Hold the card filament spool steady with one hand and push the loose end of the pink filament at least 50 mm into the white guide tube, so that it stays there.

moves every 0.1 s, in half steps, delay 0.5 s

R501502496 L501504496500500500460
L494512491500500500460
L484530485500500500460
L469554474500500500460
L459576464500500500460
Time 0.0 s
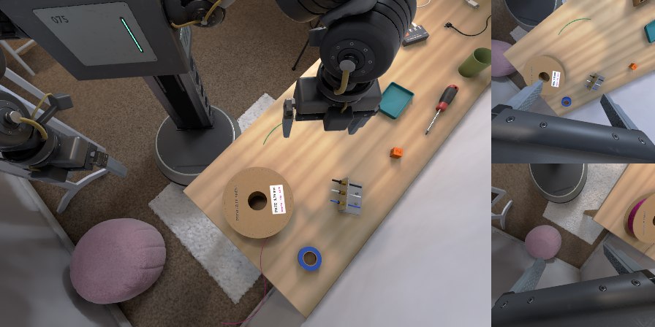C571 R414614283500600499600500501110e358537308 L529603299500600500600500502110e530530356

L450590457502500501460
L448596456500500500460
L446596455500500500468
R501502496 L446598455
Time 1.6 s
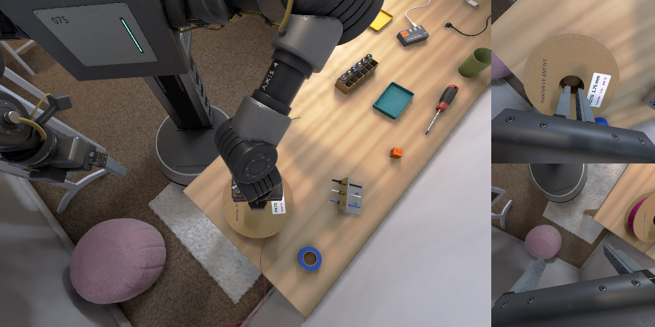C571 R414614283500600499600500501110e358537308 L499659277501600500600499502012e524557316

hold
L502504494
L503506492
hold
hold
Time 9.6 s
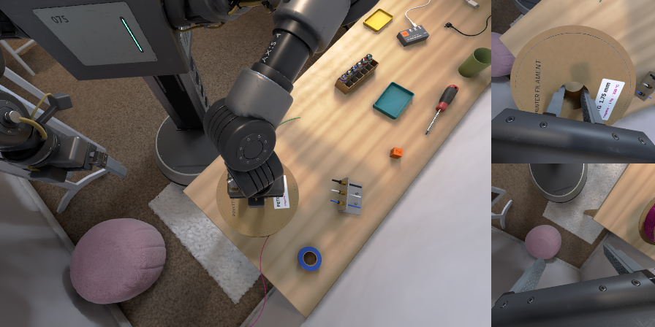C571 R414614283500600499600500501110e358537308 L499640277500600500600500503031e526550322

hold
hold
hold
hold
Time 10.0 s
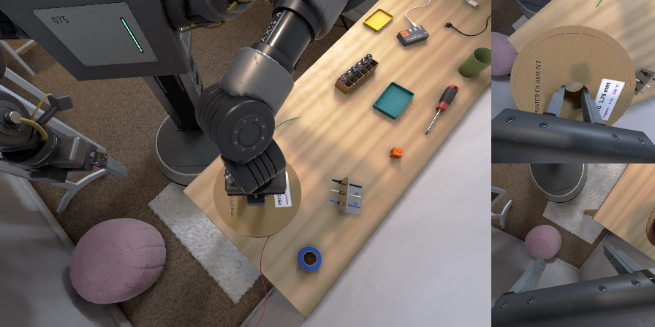C571 R414614283500600499600500501110e358537308 L499636277500600500600500503031e526549323

hold
hold
hold
hold
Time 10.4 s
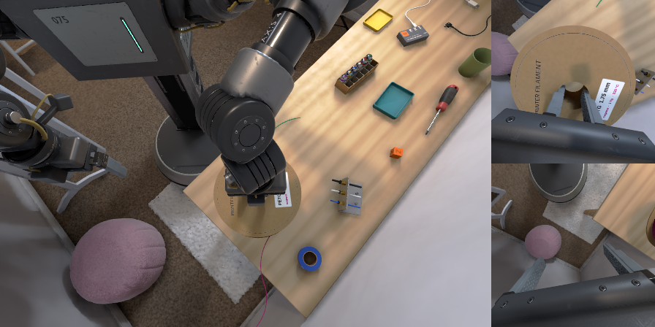C571 R414614283500600499600500501110e358537308 L499636277500600500600500503031e526549323

hold
hold
hold
hold
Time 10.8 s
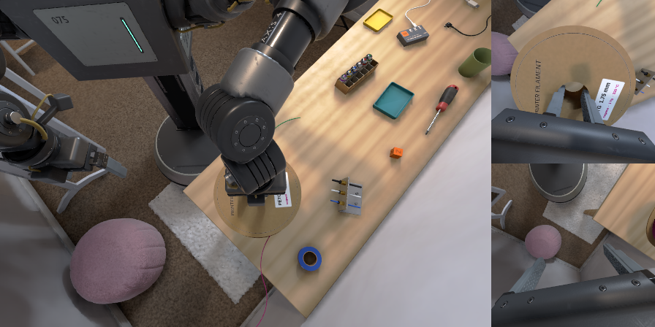C571 R414614283500600499600500501110e358537308 L499636277500600500600500503031e526549323

hold
hold
hold
hold
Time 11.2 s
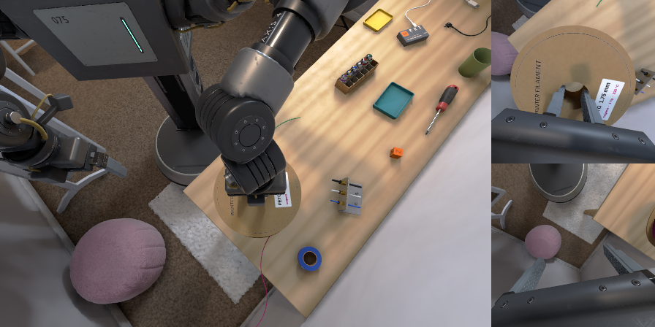C571 R414614283500600499600500501110e358537308 L499636277500600500600500503031e526549323

hold
hold
hold
hold
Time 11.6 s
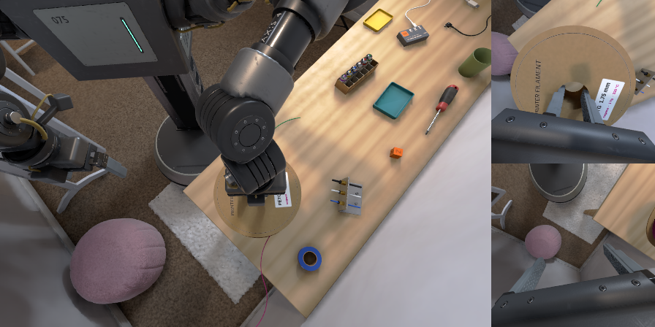C571 R414614283500600499600500501110e358537308 L499636277500600500600500503031e526549323

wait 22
L500494497500510500500
L500494497500522500500
L500494497500540500500
L497492498502554501500
L497492498502568501500
L498494496500574500500
L500496497500580500500
L500494497500580500500e525490536
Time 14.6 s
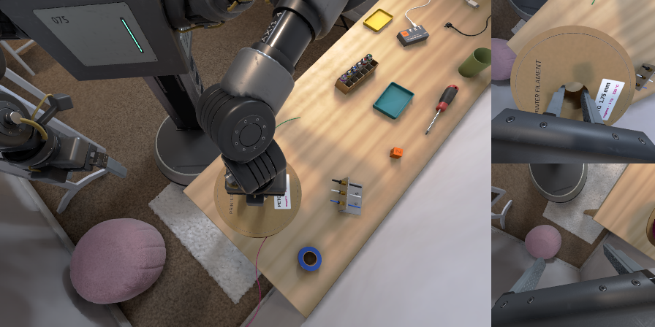C571 R414614283500600499600500501110e358537308 L499636277500600500599500488031e526549323

L500494497500580500500
L501494496500580500500
L500494497501580498500e517476538
L497494498501578498500
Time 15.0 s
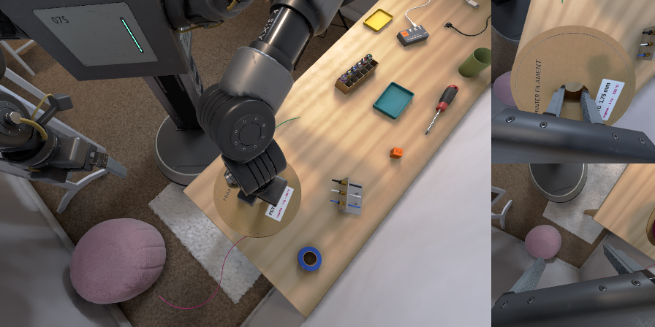C571 R414614283500600499600500501110e358537308 L499636277500600500581500441031e524547324

L497494498500578500500e525488536
L500494497500580500500
L501494496502578501500e524486538
L500494497502578501500
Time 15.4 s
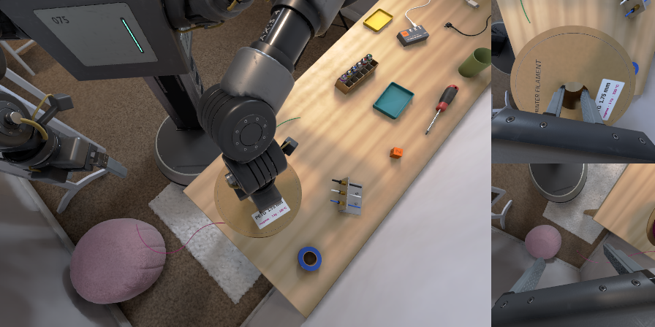C571 R414614283500600499600500501110e358537308 L499636277500600500530500405031e525547324

L498494496500578500500
L498494496500580500500e521482538
L500494497500580500500e527490538
L500496497500580500500
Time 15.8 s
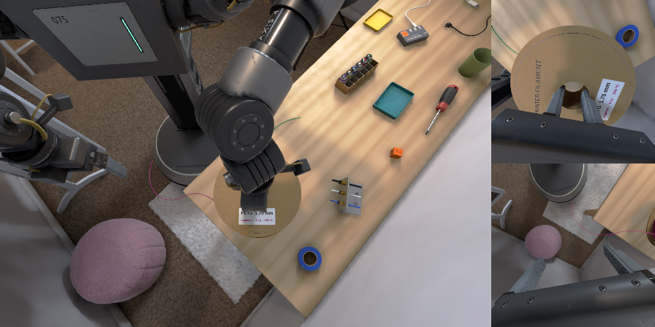C571 R414614283500600499600500501110e358537308 L499636277501600500481500402031e525548323

L500494497500580500500
L497494498500580500500
L497492498500578500500e521482538
L500494497500578500500e529494534
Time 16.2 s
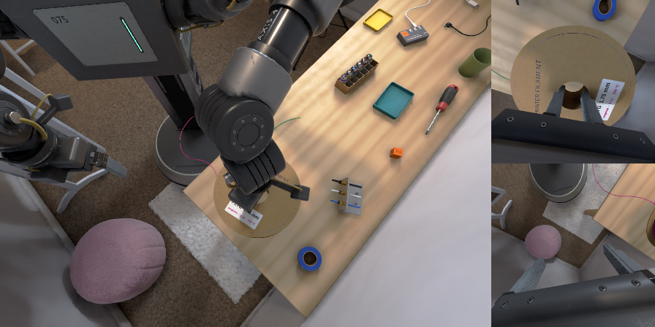C571 R414614283500600499600500501110e358537308 L499636277501600500427500432031e525548323

L501494496500578500500
L501496496500578500500
L500494497500572500500e516478539
L496494499503564500500
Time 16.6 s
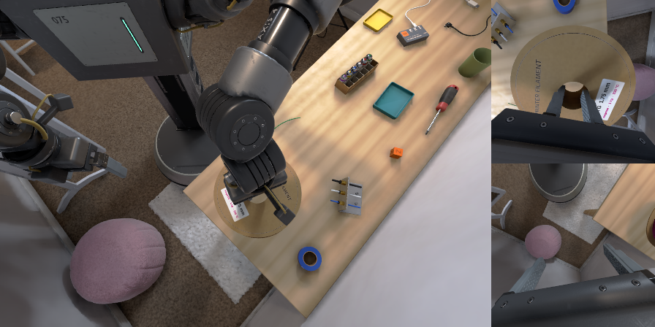C571 R414614283500600499600500501110e358537308 L499636277501600500403501475031e524547324

L497494498502548501500
L500496497500530500500
L501514496500514500500
L500534497
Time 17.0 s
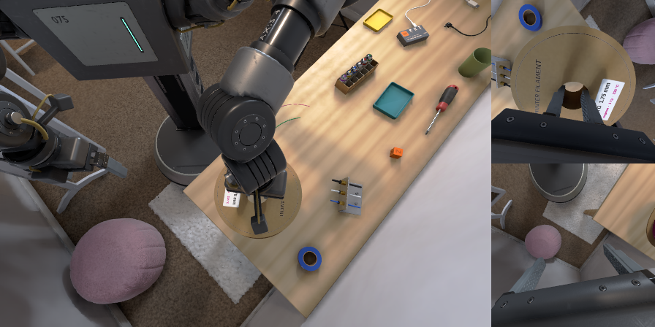C571 R414614283500600499600500501110e358537308 L499636277501600499406501534031e525547324

L498562499
L500580497
L498590499e532536504
L500588497e530536503
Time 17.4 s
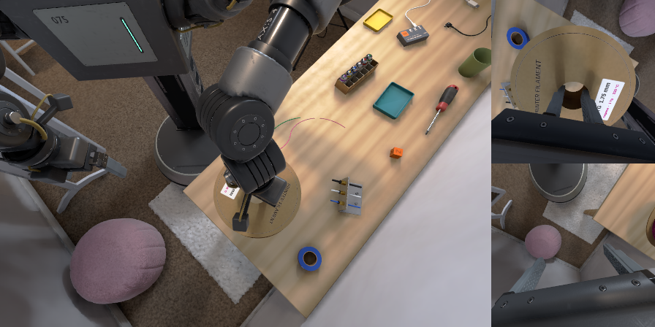C571 R414614283500600499600500501110e358537308 L499638277501600500415501552031e524547323

L498574499e525526506
L498556499e522514511
L497536498e522506517
L500522497e522496521
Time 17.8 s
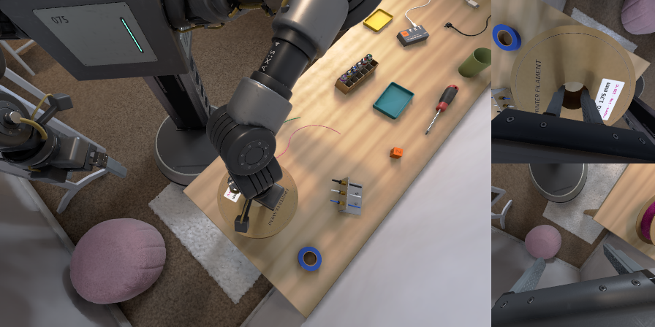C571 R414614283500600499600500501110e358537308 L499655277500600500414500552031e526556318

L500508497
L500500497500500500490
L500500497500500497490
L501500498500500497490
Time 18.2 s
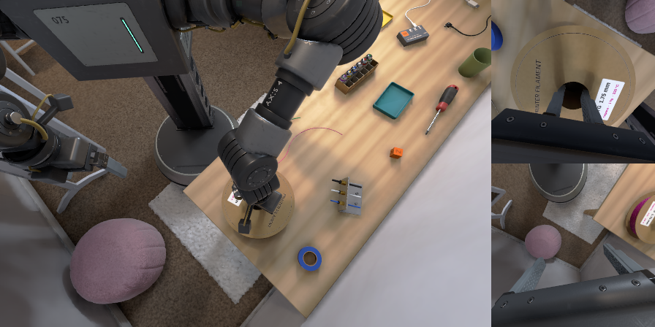C571 R414614283500600499600500501110e358537308 L499666277500600500414500552031e527564314

L501502498500500500492
hold
hold
hold
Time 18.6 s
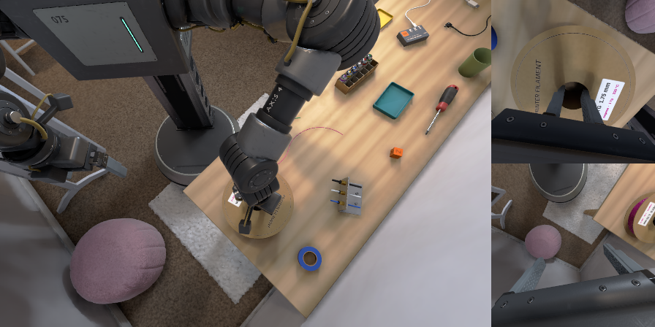C571 R414614283500600499600500501110e358537308 L498667277500600500414500552022e527565313

hold
R508504499502506497460 L501480496
R516510499505512494460 L504458498501498498500
R527516500507522488460 L512446507501490498500
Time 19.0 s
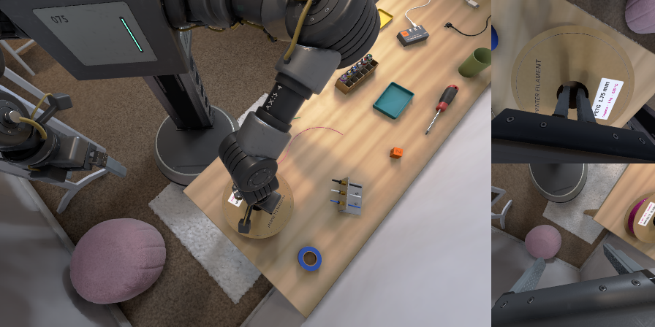C571 R414614283500600499600500501110e358537308 L498667277500600499414500552014e527565314

R536520502509528484460 L524452521500482500500
R540524503512532481466 L539474534502472501500
R544524505513532480500 L550496543502464501500
R545526504513534480500 L555510546503460500500
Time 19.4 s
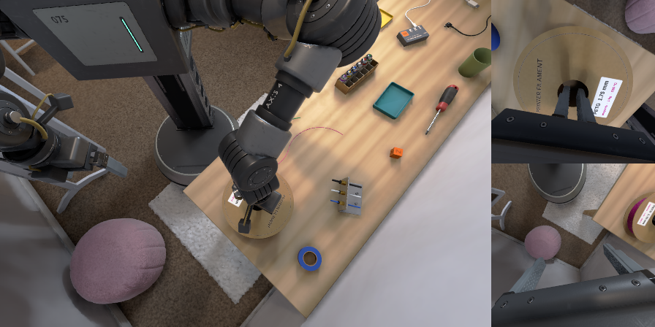C571 R415615284502600500600498498099e358538307 L499663277500600499414501551014e527562315

R543526502511534478500 L554510548500460500500
R543524502511534478500 L554508548501460498500
R542524504510534480500 L553508550500460500500e568514599
R543524502512534481500 L554510548502460501500e566522599
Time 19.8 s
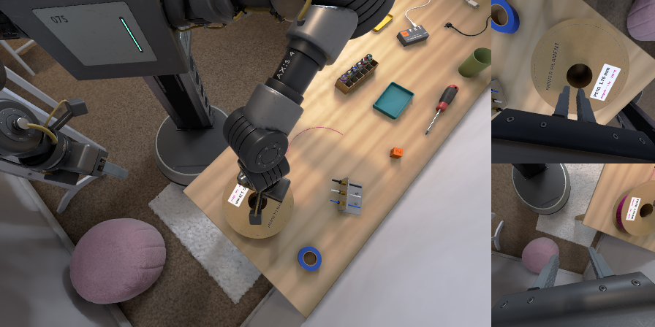C571 R422619285514599505597487477050e354545301 L506656284500600500407500536014e533558324

R543524502513534480500 L554512548502460501500e566528605
R543524502513534480500 L555510546503460500500e559530602
R542524501511534478500 L554510545501460498514e550524603
R542522501510534480500 L554510548501460498500e544516605
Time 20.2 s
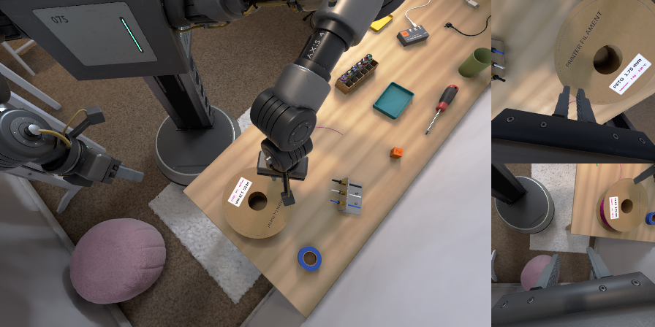C571 R431624287529595507586477454050e350554294 L516658294501600499400501509014e543561335

R542522501510534480500 L556512549501460498500e540512610
R542524501512532481500 L557514548502460501500e536516609
R543526500513534480500 L560516547502458501500e530514610
R543524500511534478500 L557520548503460500500e524506605
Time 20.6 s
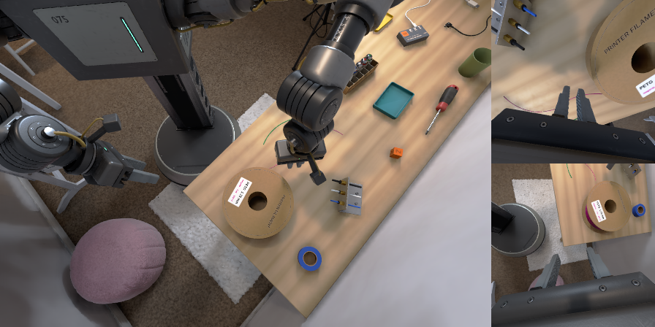C571 R440629288545589505566470431050e347564290 L529660305500600500402500478024e552566348

R542522501511534478500 L555518546501460498500e518504603
R540522500510534480500 L553518542500460500500e514508601
R540524500512534481500 L551518538500460500500e511506598
R542524501512532481500 L551522536501462498500e504494585
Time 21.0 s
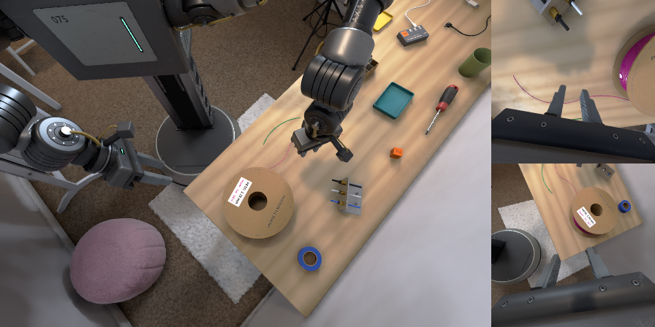C571 R447632288556583501547469418050e346573286 L538661315499600500411499455028e556567361

R541524498511534478500 L551524536501462498500e495478576
R538524499510534480500 L550534537501464498500
R537524498510534480500 L548542539501466498500
R538524499512534481500 L540538530501474498500
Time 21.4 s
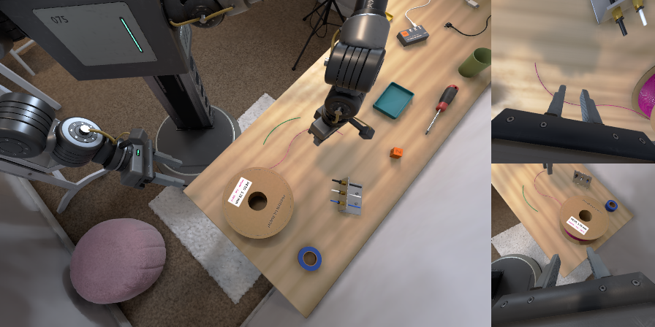C571 R455636289566575492522470407050e347583284 L549665325499600500426499432028e560572374

R538524499513534480500 L530528517501482498500
R538524499511534478500 L515516504
R537524498510534480500 L506506495500498497500
R537526498512534481500
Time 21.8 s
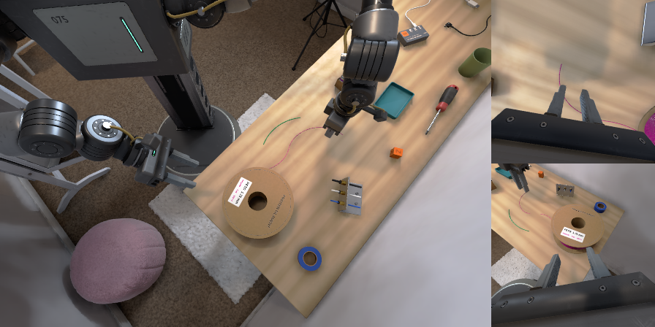C571 R463641289573565479493477403050e351592284 L560672336499600500448499414028e561574382

R537526498512534481500
R533524500510530483500
R527522498508524486500
R518518496504518491500 L500502493
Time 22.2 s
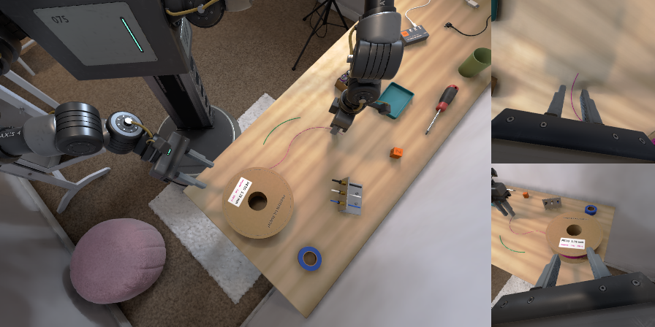C571 R470645290575558468471486405050e358601284 L562675338499600500454500411028e561574384

R512514497504512495500
hold
hold
hold
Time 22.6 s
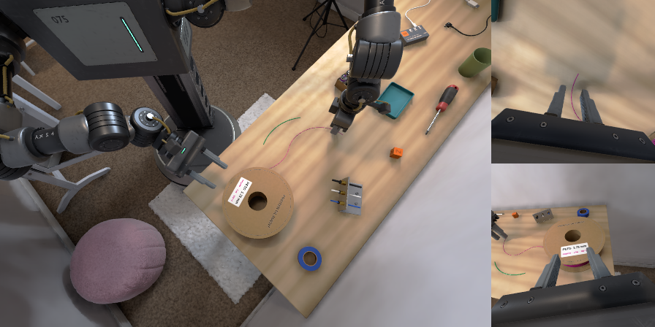C571 R476648290574551457451497413050e365608287 L562675338499600500454500411028e561574384

hold
hold
R501510496
R502512494
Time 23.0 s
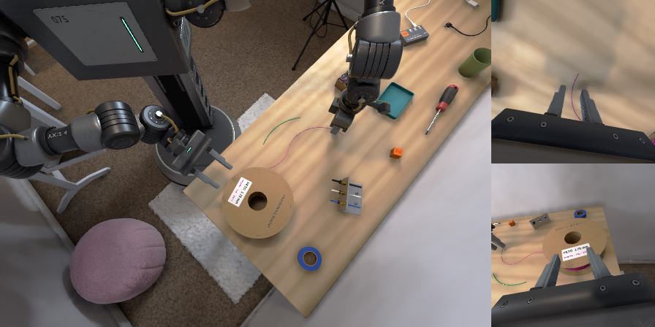C571 R477649290573550453446500416050e368610288 L562675338499600500454500411028e561574384

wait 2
R501508496
hold
L502502491501500498486
L502504491501502498500
L504508491
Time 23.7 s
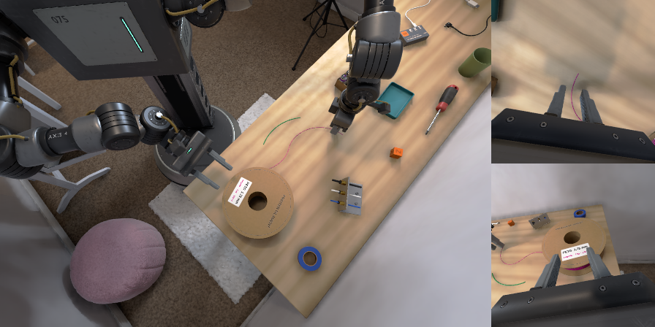C571 R477650290573550453446500416050e368610288 L562675338499600500454500411028e561574384

L507512490500506500500
L508512489500506500500
L508512489501506498500
L507512490501506498500
L504514491
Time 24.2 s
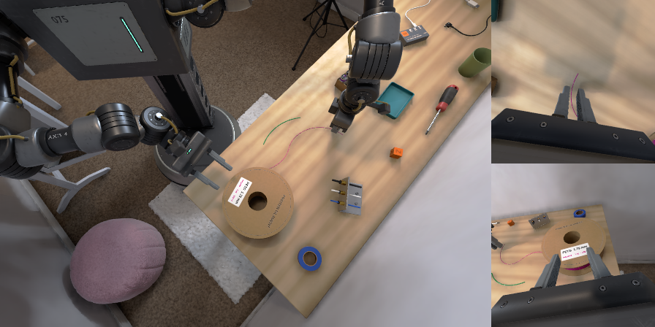C571 R477650289573550453446500416050e367610288 L562675338500600500453500412014e561575383

L504514491
L502514491
L503512492
L502512491
